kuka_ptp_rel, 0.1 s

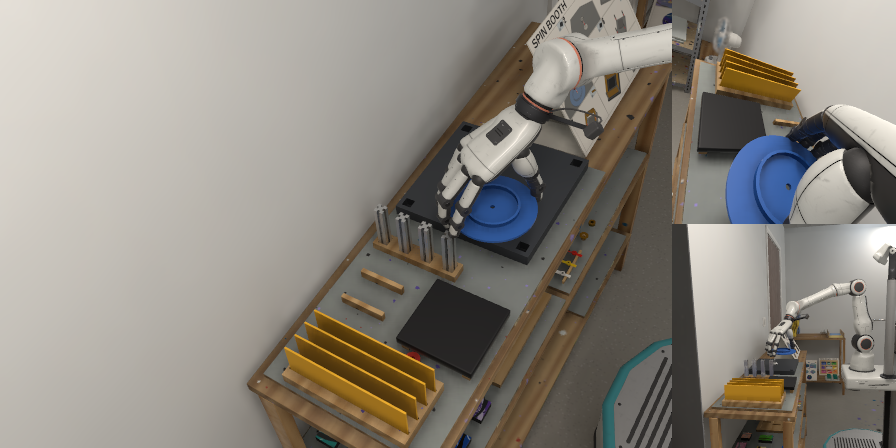R joints -11 2 111 25 54 -81, 550 218 161, -2 4 -100, 56 83 3, 136, tips 21 -18 173, 31 154 174, 6 152 176, -18 148 172, -40 145 147. Torso joints 455. Base. Camera 158 1031 1159, 47 -48 -74, -81 -57 -15

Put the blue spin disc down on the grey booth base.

PTP_REL {A1 1.33, A2 -1.51, A3 3.54, A4 1.64, A5 -1.48, A6 -2.52}
GRIP(134.8)
